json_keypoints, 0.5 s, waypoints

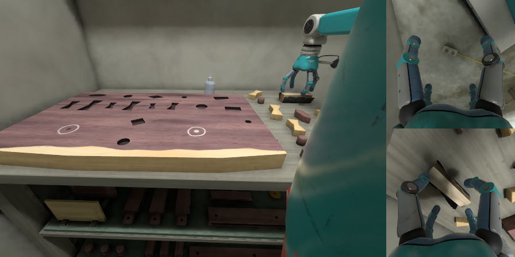R 188 -835 857, 1 -4 -100, 80 60 -2, 98, tips 0 -56 125, 41 0 123, 0 56 124, -41 0 123. L 44 375 379, 0 0 -100, 0 -100 0, 126, tips 0 73 123, 73 0 123, 0 -73 123, -73 0 123. Base. Head -52 30. Camera 132 -71 1040, 53 -68 -50, -79 -61 0
{"right": {"points": [186.9, -829.9, 977.2, 140.5, -870.5, 858.4, 235.4, -799.7, 856.2], "thumb": [0.0, -55.8, 125.0], "index": [40.9, 0.0, 123.0], "middle": [0.0, 56.1, 124.1], "ring": [-41.3, 0.0, 123.3]}, "left": {"points": [44.0, 374.7, 499.0, 43.8, 301.5, 379.0, 44.2, 447.6, 378.9], "thumb": [0.0, 72.7, 123.1], "index": [72.8, 0.0, 123.1], "middle": [0.0, -72.8, 123.1], "ring": [-72.8, 0.0, 123.1]}, "base": [0.0, 0.0, 0.000], "head": [-0.909, 0.527]}

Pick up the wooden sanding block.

{"right": {"points": [184.4, -831.2, 945.0, 141.5, -866.4, 826.1, 227.4, -804.1, 824.0], "thumb": [0.0, -46.0, 123.3], "index": [32.2, 0.0, 123.1], "middle": [0.0, 56.4, 123.6], "ring": [-32.5, 0.0, 123.4]}, "left": {"points": [44.3, 374.9, 499.2, 44.2, 301.8, 379.2, 44.1, 447.9, 379.2]}, "base": [1.1, -0.1, 0.001], "head": [-0.898, 0.531]}
